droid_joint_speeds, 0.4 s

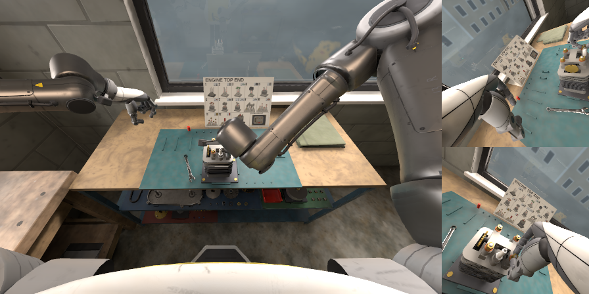R joints 104 38 -114 141 44 -81 143, 493 -30 210, 3 1 -100, 99 -14 2, 0, tips 18 39 122, 19 63 123, 7 47 72, -11 44 64. L joints 85 89 -90 129 77 -40 31, 581 288 297, 0 0 -100, -81 58 0, 13, tips 16 -30 123, 18 -72 124, 7 -47 80, -11 -44 71. Torso joints 824. Base. Head 0 50. Camera 133 2 668, 64 0 -77, 0 -100 0

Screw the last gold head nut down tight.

[0.01, -0.10, 0.11, -0.06, 0.33, -0.19, 0.29, 1.00, 0.000, -0.015, 0.005, -0.002, 0.015, 0.008, 0.000, 0.000, 0.002, 0.000, 0.000, 0.000, 0.01, -0.01, 0.00, 0.01, -0.01, -0.01, 0.02, 0.88, 0.000, 0.000, 0.000, 0.000, 0.000, 0.000, 0.000, 0.000, 0.000, 0.000, 0.000, 0.000, -0.002, 0.000, 0.000, -0.002, 0.00, 0.00]
